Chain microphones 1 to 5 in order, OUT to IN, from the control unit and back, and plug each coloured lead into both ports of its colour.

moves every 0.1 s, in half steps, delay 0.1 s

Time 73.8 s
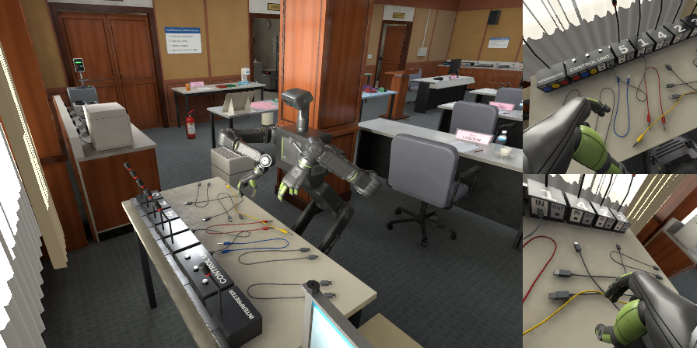C524 R475687610496599489406500534045t515517624i523576625m506576625r490540566l478539560e450618656 L528641528506587549577465553096t515512623i523394624m506394625r490460566l479461560e607633526

R423496601497572503500e491420565
R424494603497572503500e487450575
R424494603499572504500e480482585
R424496600500570503500
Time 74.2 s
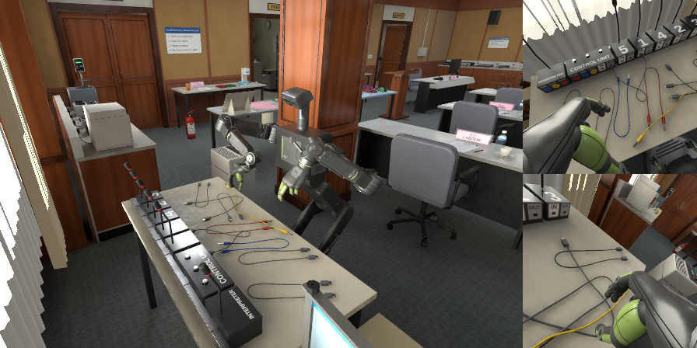C524 R460687629490599490432500573045t515517624i523576625m506576625r490540566l478539560e447607668 L528641528506587549577465553096t515512623i523394624m506394625r490460566l479461560e607633526

R426496599500568503500
R433496589500552503500
R443496576500534503500
R457496559500516503500
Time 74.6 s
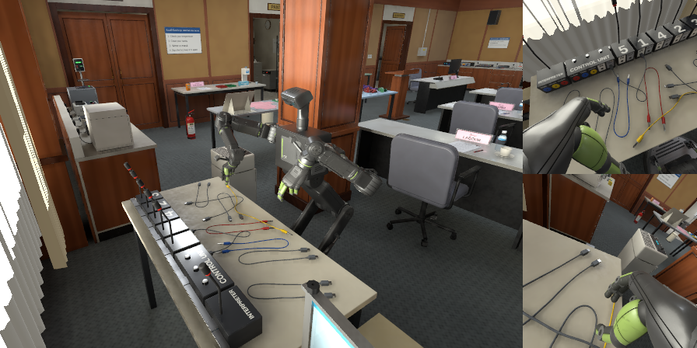C524 R444686649485599495469500595045t515517624i523576625m506576625r490540566l478539560e443608689 L528641528506587549577465553096t515512623i523394624m506394625r490460566l479461560e607633526

R469498542
R484498524
hold
hold
